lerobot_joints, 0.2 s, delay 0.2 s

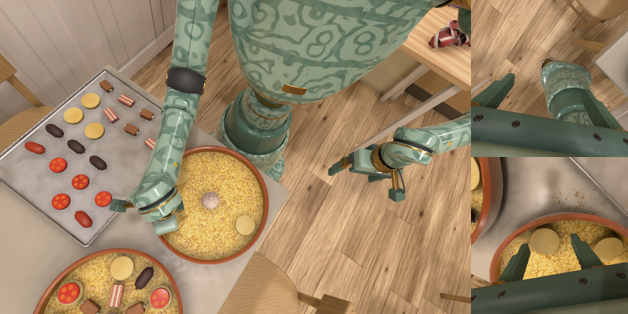R joints 24 4 -1 85 137 131 20, 469 -263 833, 1 0 -100, -92 -39 -1, 67. L joints 32 52 -60 128 87 -114 103, 302 218 890, -1 -1 -100, 0 -100 1, 110. Torso joints 401. Base. Camera 554 -181 1518, -36 10 -93, -12 98 15
{"right_j1.pos": 24.1, "right_j2.pos": 3.9, "right_j3.pos": -0.7, "right_j4.pos": 84.5, "right_j5.pos": 136.7, "right_j6.pos": 130.5, "right_j7.pos": 20.0, "right_grip.pos": 61, "left_j1.pos": 32.4, "left_j2.pos": 51.7, "left_j3.pos": -59.5, "left_j4.pos": 128.3, "left_j5.pos": 87.4, "left_j6.pos": -114.0, "left_j7.pos": 102.7, "left_grip.pos": 100, "t1.pos": 401.3, "forward.pos": 0.0, "left.pos": 0.0, "turn_left.pos": 0.0}

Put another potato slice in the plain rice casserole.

{"right_j1.pos": 13.5, "right_j2.pos": 16.0, "right_j3.pos": 3.5, "right_j4.pos": 99.3, "right_j5.pos": 142.9, "right_j6.pos": 139.6, "right_j7.pos": 9.9, "right_grip.pos": 61, "left_j1.pos": 32.4, "left_j2.pos": 51.7, "left_j3.pos": -59.5, "left_j4.pos": 128.4, "left_j5.pos": 87.4, "left_j6.pos": -114.0, "left_j7.pos": 102.7, "left_grip.pos": 100, "t1.pos": 401.2, "forward.pos": 0.2, "left.pos": 0.1, "turn_left.pos": 0.0}
